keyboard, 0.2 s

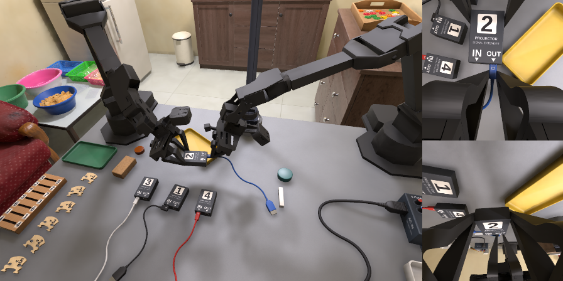R -108 486 459, 54 84 -8, 11 2 99, 44. L -24 485 462, -40 92 -1, 9 5 99, 10. Camera 563, -5 68 73, 100 7 0

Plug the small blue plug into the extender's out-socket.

R> d3 w2 i1 x4 L> d3 r1 w2 x4
